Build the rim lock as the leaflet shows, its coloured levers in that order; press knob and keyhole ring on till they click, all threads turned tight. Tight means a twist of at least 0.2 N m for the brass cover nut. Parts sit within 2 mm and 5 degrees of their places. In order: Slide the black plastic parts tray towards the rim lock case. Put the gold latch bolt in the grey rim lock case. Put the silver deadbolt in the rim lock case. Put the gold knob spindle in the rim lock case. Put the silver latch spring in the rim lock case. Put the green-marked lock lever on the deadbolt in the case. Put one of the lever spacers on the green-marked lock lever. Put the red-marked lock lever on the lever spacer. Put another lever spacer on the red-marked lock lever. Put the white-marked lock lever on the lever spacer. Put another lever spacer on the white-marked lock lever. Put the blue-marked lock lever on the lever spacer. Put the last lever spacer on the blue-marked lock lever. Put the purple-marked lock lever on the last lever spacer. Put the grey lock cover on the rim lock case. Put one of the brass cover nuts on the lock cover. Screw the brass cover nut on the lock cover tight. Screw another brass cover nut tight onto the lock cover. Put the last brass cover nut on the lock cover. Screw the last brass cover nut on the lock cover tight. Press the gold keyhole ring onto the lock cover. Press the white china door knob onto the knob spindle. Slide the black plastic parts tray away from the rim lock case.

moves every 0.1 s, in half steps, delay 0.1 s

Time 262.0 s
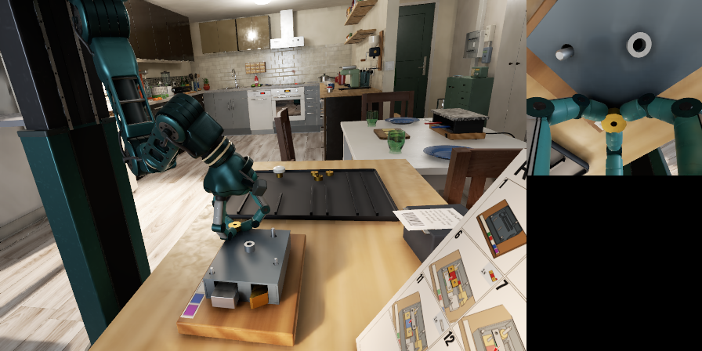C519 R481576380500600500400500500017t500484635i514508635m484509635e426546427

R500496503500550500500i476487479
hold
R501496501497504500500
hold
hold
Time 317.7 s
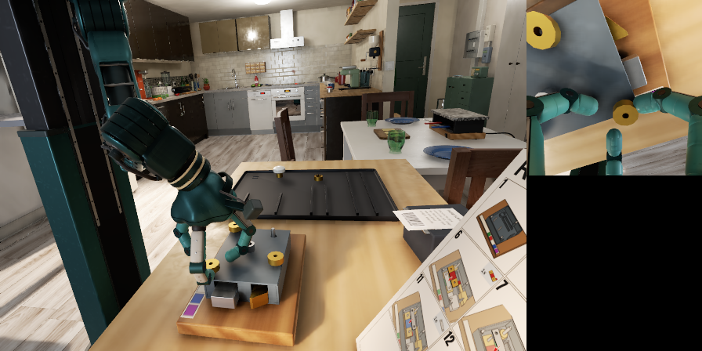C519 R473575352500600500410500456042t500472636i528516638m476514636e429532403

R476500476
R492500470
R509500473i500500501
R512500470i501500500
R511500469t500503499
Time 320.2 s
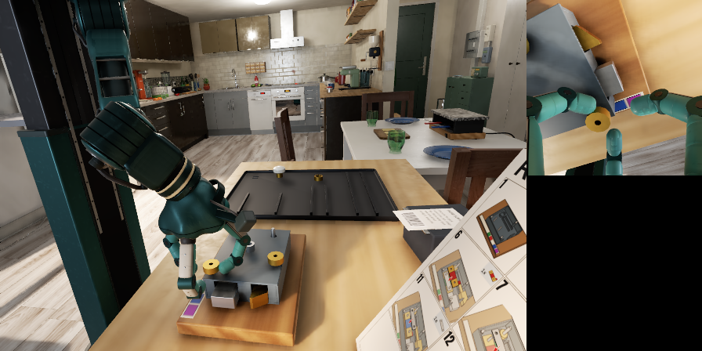C519 R474575344500600500410500456040t500471637i525514636m476514636e431525396

R530500509t500501500
R519500521
R519500527t500499500
R523500528
R513500532
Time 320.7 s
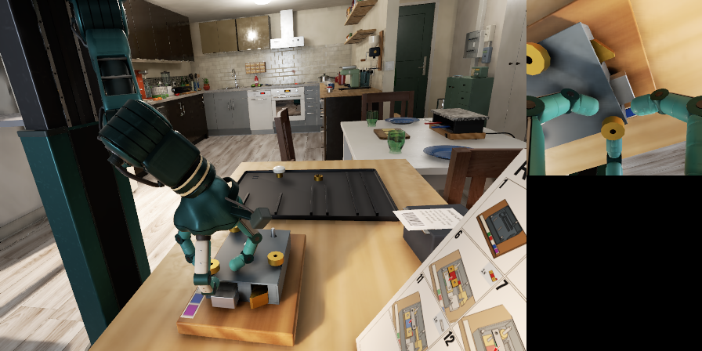C519 R479575348500600500410500456042t500472636i525514636m472516638e433527398

R496500533m505497498
R479502522
R470500505m501500500
R468500502m499500500
R468500505i497498499
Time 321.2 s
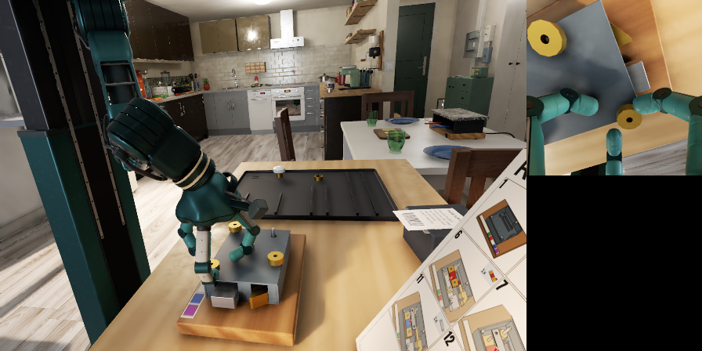C519 R475575352500600500410500456041t500472636i528516637m476514636e430532402

R472502492
R477500478i495497499
R492500470i498499500
R508500474
R512500470i501501500
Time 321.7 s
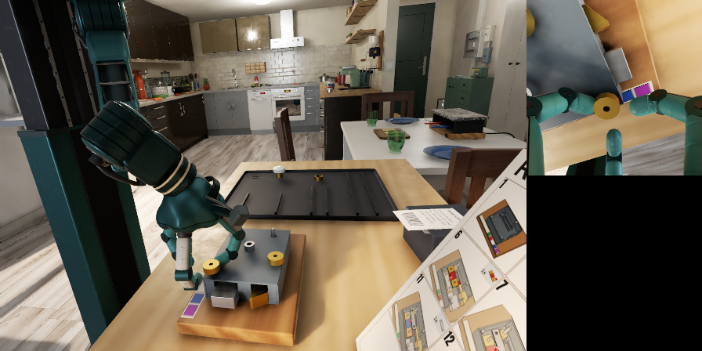C519 R471575348500600500410500456041t500469637i524514636m476514636e429529399

R508500469t500503499
R501500479t500504499
R498500490
Rt500504499
hold
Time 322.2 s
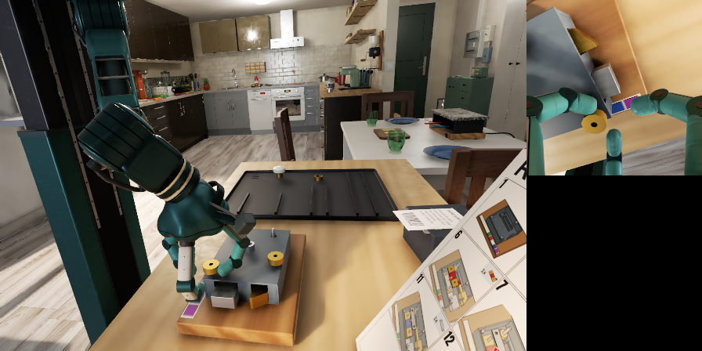C519 R473575344500600500410500456040t500471637i525514636m476514636e430526396

R500500500
R516500498t500503498
R531498499
R528498511t500501500
R519500521t500498501
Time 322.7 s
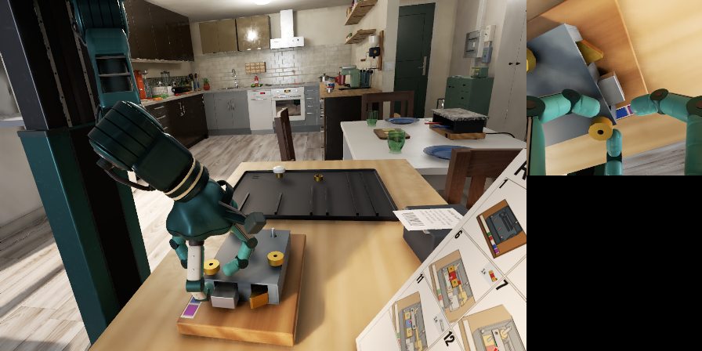C519 R477575344500600500410500456040t500474635i525514636m474515637e433525396

R519502527
R523500528
R512500531m505497498
R495500531
R478502520m503498499
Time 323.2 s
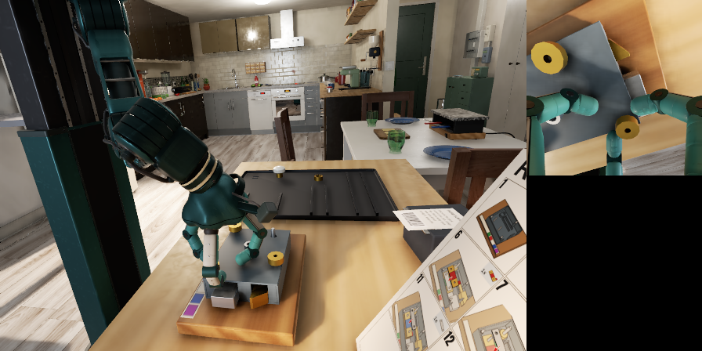C519 R479575352500600500410500456040t500472636i525514636m476514636e433530401

R470500505m500500501
R469500503
R469502506
R472502492i496498499
R476500476
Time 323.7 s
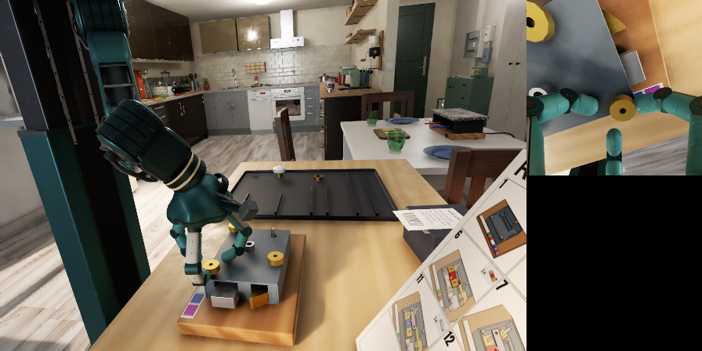C519 R472576352500600500410500456041t500472636i526515637m476514637e429532402

R492498470
R508500474i499500500
R512500470
R511500469t500503499i501500500
R519500477t500504499
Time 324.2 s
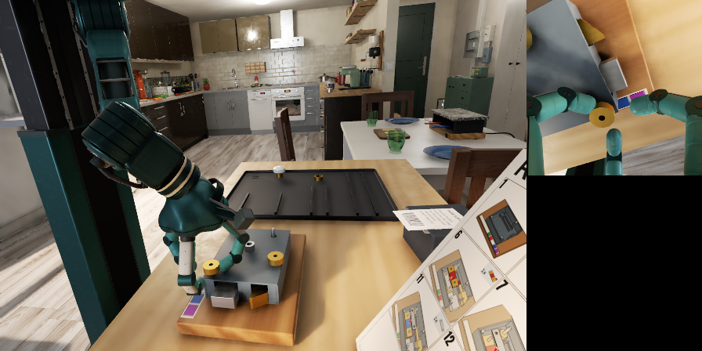C519 R473575345500600500410500456041t500469637i524514636m476514637e430527397

R531500491
R530500509
R519500521t500499500
R519500527t500499500m501499499
R523500528m503498498
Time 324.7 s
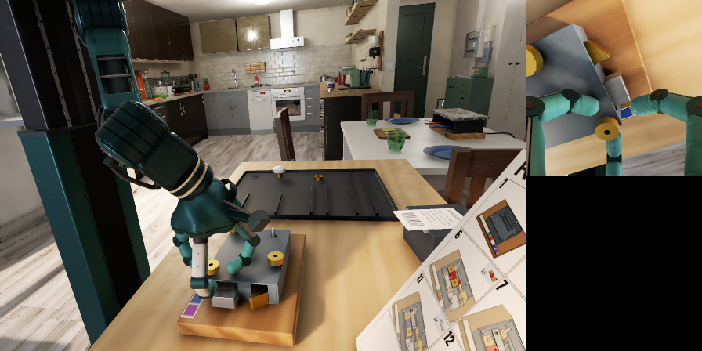C519 R478575346500600500410500456042t500472636i525514637m472516638e433526397

R512500531
R493500533m505497497
R479502522m503498499
R473500505m501500500
R469500501m499500501
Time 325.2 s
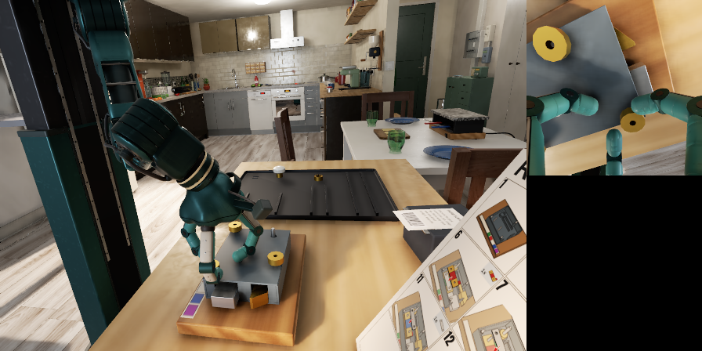C519 R477575352500600500410500456041t500472636i527515637m476514636e431531402

R468500505
R470500493i496498499
R477502478
R492500470i498499499
R508500474
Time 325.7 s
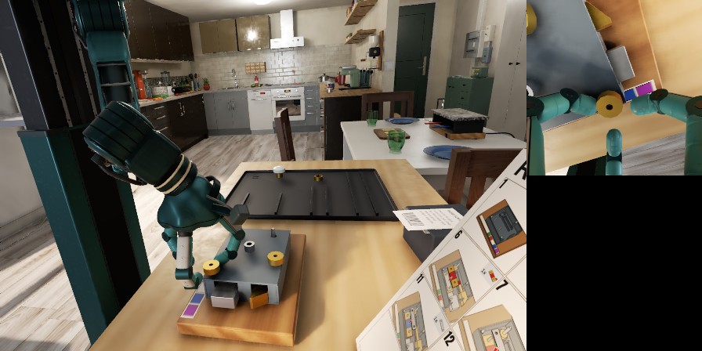C519 R471575349500600501410500456040t500470637i524514636m476514636e429530400

R511500469i501500500
R511500469t500503499
R519500477t500504499
R531500491
R530500509
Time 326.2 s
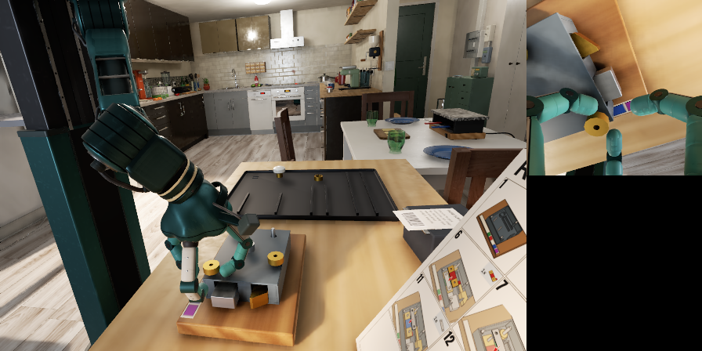C519 R476576343500600500410500456039t500473636i524514636m476514636e432525395

R519500521t500499500
R519500527
R523500528
R512500531m505497498
R493500533
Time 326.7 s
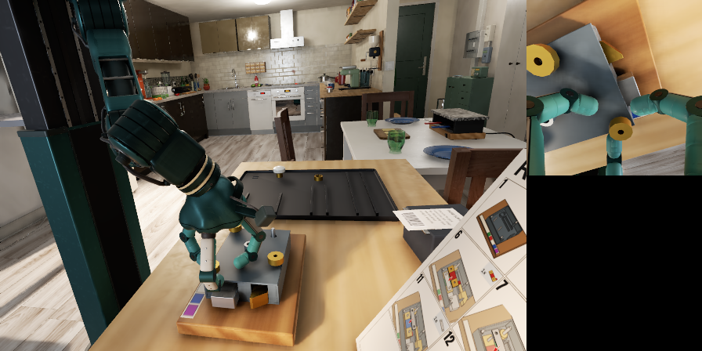C519 R480575350500600500410500456041t500472636i524514636m474515637e433528400

R479500522
R473500505m501500500
R468502502m499500500
R468502505
R470500493i496498499
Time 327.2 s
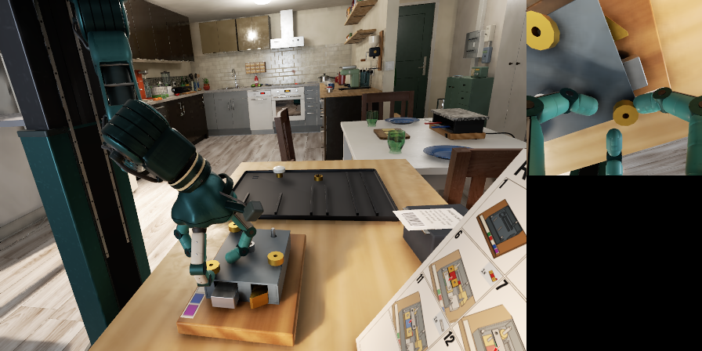C519 R473576352500600500410500456042t500472636i527516637m476514636e429532403

R476500476
R492500470
R509500473i500500499
R512500470i501500500
R511500469t500503499
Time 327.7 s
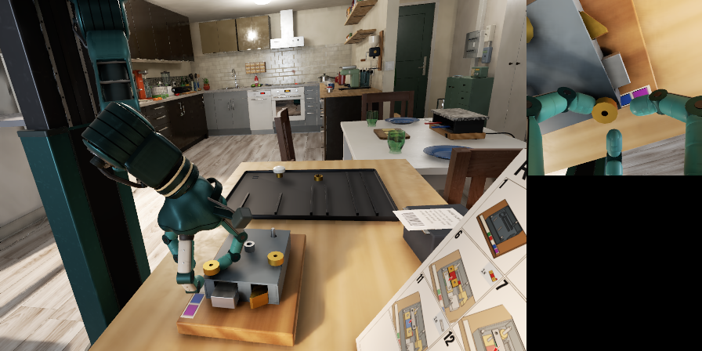C519 R472576347500600500410500456041t500469637i524514636m476514636e430528398

R519500477t500504499
R531500491t500504499
R528500511t500501500
R519500521
R519500527t500499500
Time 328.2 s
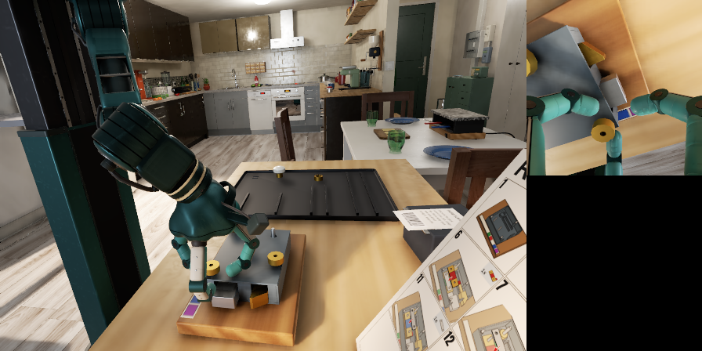C519 R477576345500600500410500456041t500473636i524514636m473516637e433525396

R523500528
R512500531m505497499
R495500531
R481500520
R472500506m500500499
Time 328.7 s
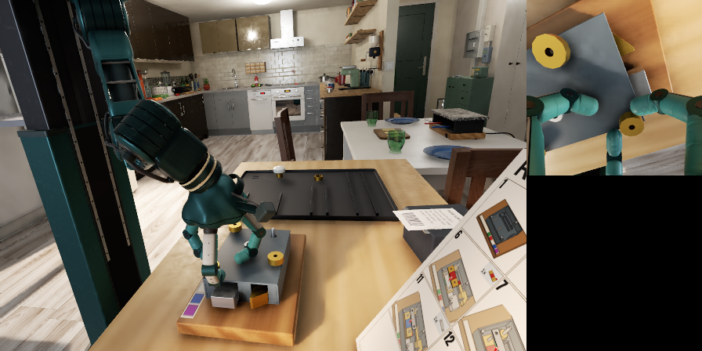C519 R478576352500600500410500456039t500472636i525514637m476514636e432531402

R468500502m499501500
R468502505
R470500493i496498498
R477500478
R492500470i498499499
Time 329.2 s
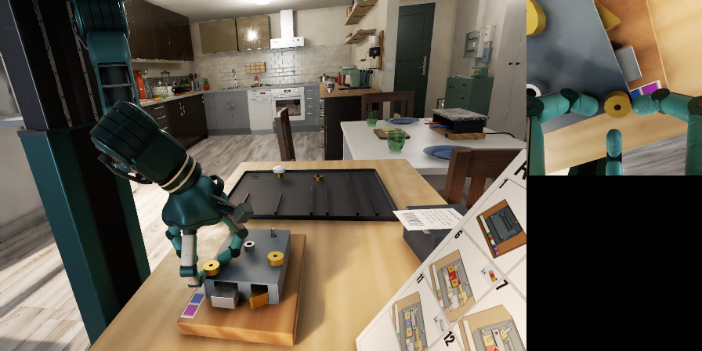C519 R471576350500600500410500456040t500472636i524514636m476514636e428531401

R509500473
R511500469
R511502469t500503499i501500500
R519502477t500504499i501500501
R531500491
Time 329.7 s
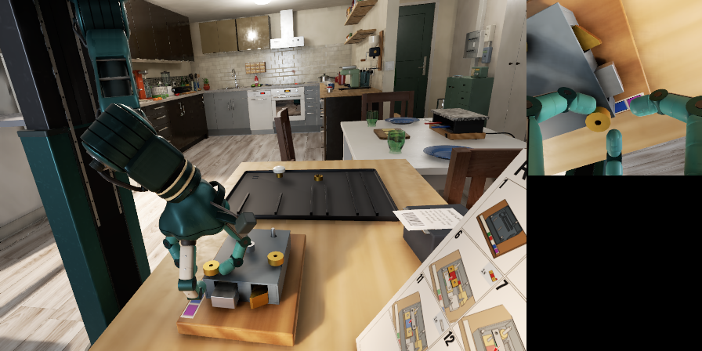C519 R474576344500600500410500456040t500472636i524514636m476514636e431526396

R528498508
R519498521t500499500
R519500527
R524502524m503498499
R520500514m505497499
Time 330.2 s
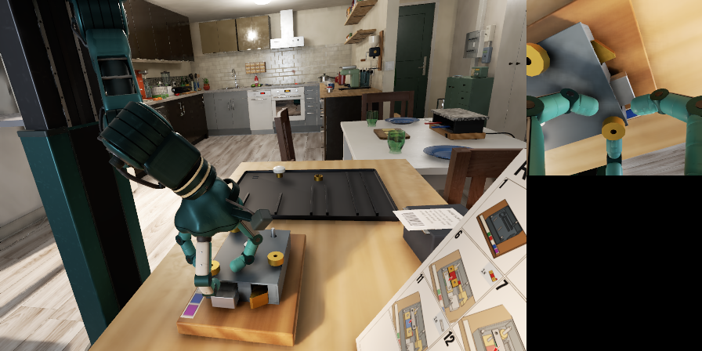C519 R479576348500600500410500456044t500472636i525514637m470517639e433527398

Rm508496497
R510500501m510494496
Rm511493495
R507500504m512493494
R500500517m514492493
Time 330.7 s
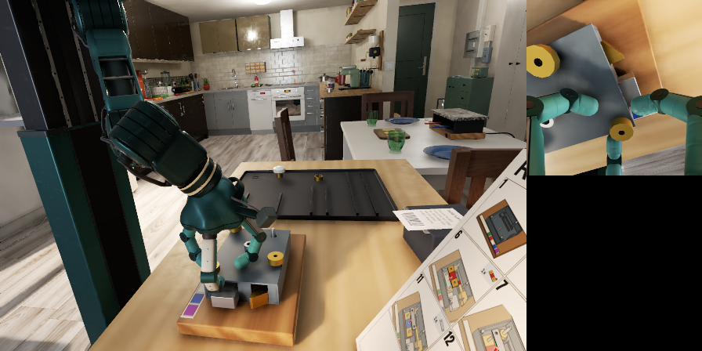C519 R479576348499600500410500456045t500472636i525514637m469518639e434527398

R493500530m514492493
R486498523m513493493
R480500512m506496497
R473502508i494497497m496502502
R472500506i493496497m494504504
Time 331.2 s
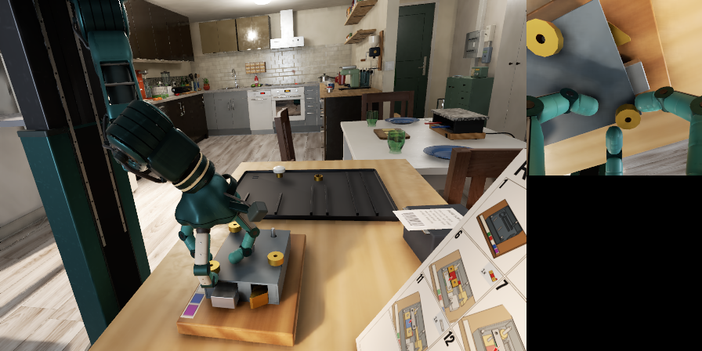C519 R475576352500600500410500456039t500472636i529517638m481511634e430532402

R472500492i493496497
R477500478i493496496
R492500473
R508500474i501500500
R511500472i502501502
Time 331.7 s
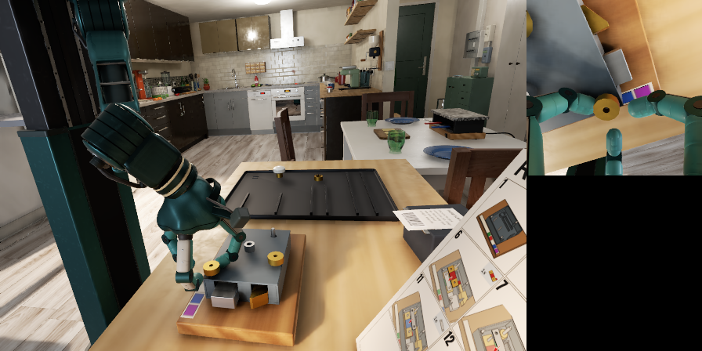C519 R472576348500600501410500456039t500470637i522513635m476514636e429529399

R511500466
R519500477t500504499
R531500491i501501500
R530498509
R519498524t500499500
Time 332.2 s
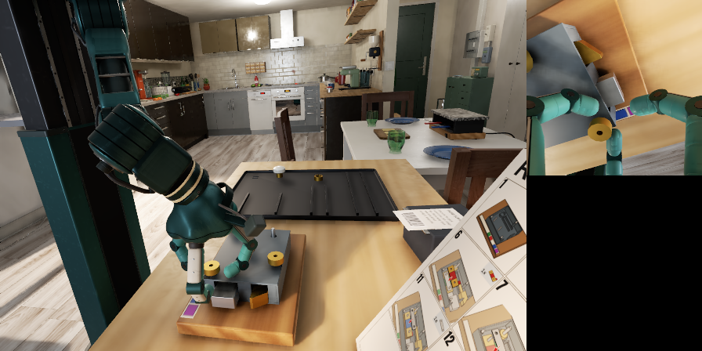C519 R477576344500600500410500456040t500473636i524514636m474515637e433524395

R519500529
R522502527
R503500517m504498498
R479500505500494500500m506496497
R476502499500466500500m506496496
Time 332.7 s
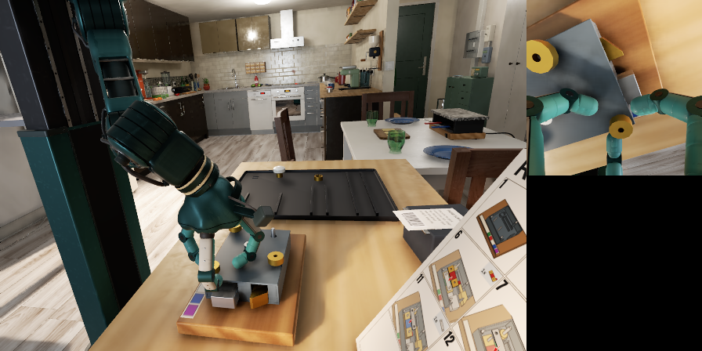C519 R477576349500600500411500454041t500471636i525514636m475515637e432528399

R486500497500440500500m502499499
R497498500500454500500m500500501
R501498501500482500500m499501501
hold
Rt500503500i498499500m502499500
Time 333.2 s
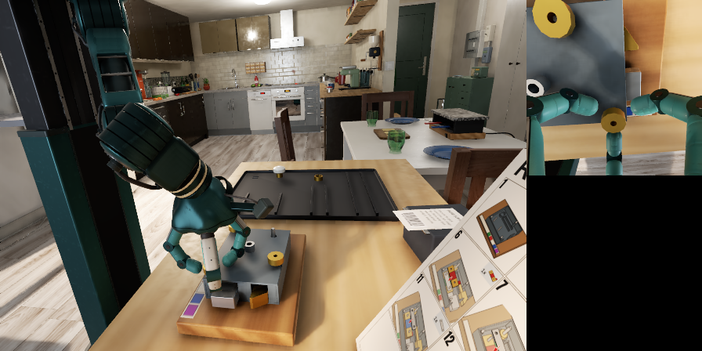C519 R475576348500600500428500430040t500472636i525514636m476514636e434524395

Rt500505500i496498500m504498500
Ri496498500
Rt500504500i496498500m504498500
Ri496498500m504498500
Rt500503500i496498500m504498500
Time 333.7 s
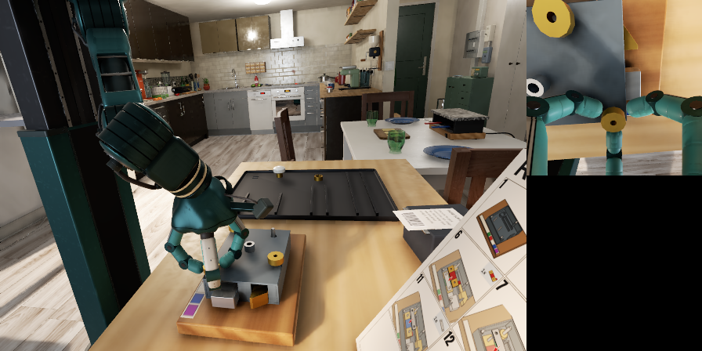C519 R475576348500600500428500431028t500478636i520511636m481511636e433524395

Rt500503500i496498500m504498500
Rt500503500i496498500m499500500
Rt500504500i496498500
Rt500499500i499500500m501499500
Rt500505496i491495493m512493493
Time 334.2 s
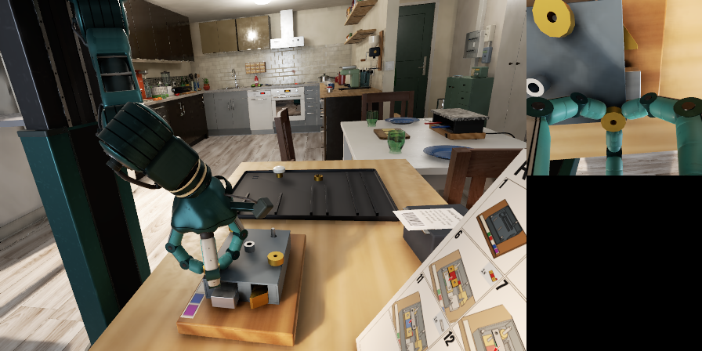C519 R475576348500600500428500431022t500481637i516509637m481511637e433524395

Rt500511492i484491487m519489487
R500500500500506500500t500513491i482490485m520489485
R500500500500546500500
R500498500500588500500t500512492i483490486m520489484
R499498501500608500500t500513492i482490485m521488483
